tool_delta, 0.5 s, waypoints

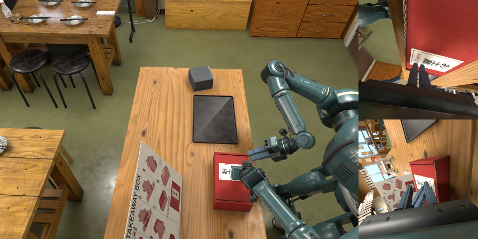R 293 949 602, -81 58 6, 58 82 -3, 30. L 251 991 562, 4 79 62, -100 0 7, 6. Base. Camera 1940, 0 77 64, 100 0 0

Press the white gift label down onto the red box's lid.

R525482504500500499500 L509497512501500500502 B500500500
